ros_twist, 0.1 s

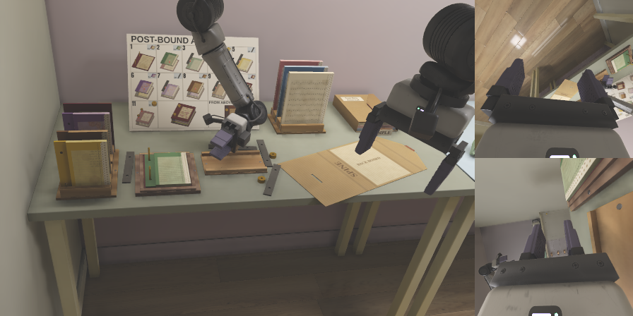R 145 -260 81, 97 -9 -22, -23 -13 -96, 35. L 473 183 389, 9 -14 -99, -24 -96 12, 94. Base. Camera 1021 177 693, -77 -33 -54, -45 89 9

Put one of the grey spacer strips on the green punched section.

right_twist: {linear: {x: -0.030, y: 0.064, z: -0.012}, angular: {x: -0.56, y: 0.13, z: 0.44}}
right_gripper: {position: 0.035}
left_twist: {linear: {x: 0.000, y: 0.000, z: 0.000}, angular: {x: 0.00, y: 0.00, z: 0.00}}
left_gripper: {position: 0.094}
cmd_vel: {linear: {x: 0.000, y: 0.000}, angular: {z: 0.00}}
